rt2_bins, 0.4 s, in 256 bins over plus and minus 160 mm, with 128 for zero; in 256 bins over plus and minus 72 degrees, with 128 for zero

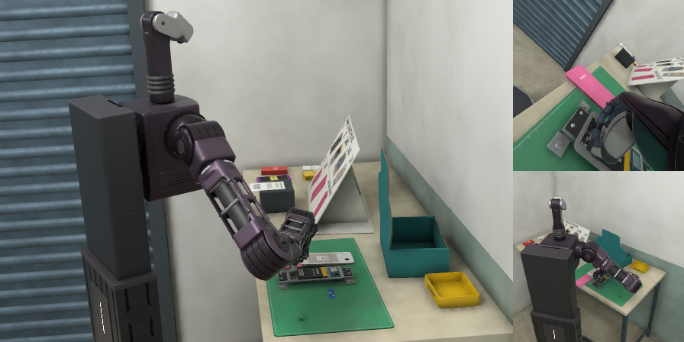R 315 -143 830, 0 0 -100, 45 89 0, 5, tips 15 27 90, 15 52 91, 5 37 62, -8 34 56, -18 33 50. Base. Camera -600 -1615 1681, 46 83 -31, 86 -50 -5

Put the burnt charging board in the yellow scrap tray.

0 128 128 117 128 128 128 239 128 128 128 128 128 128 128 128 128 128 128 128 128 128 128 128 128 128
